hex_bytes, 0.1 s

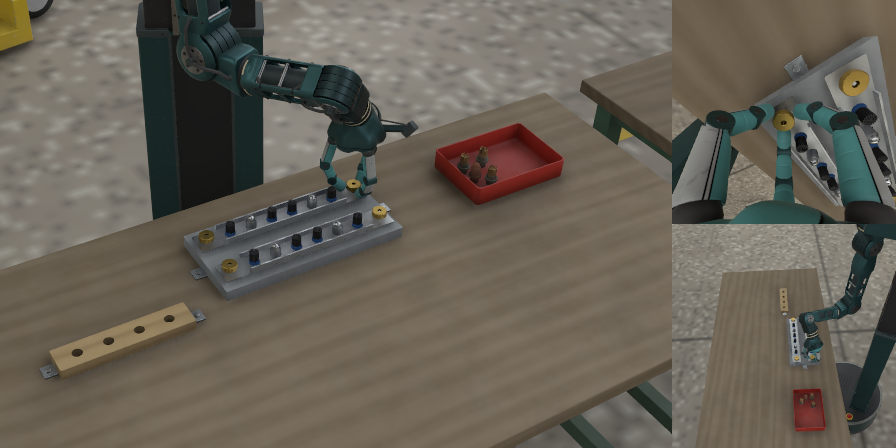R 77 1186 1593, 1 100 0, -51 0 -86, 27, tips 0 -22 153, 19 11 153, -19 11 153. Base. Camera 1229, 2 63 78, 100 -4 0

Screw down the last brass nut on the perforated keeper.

8017FA807800800800F3E800800800800800800800800800800800800
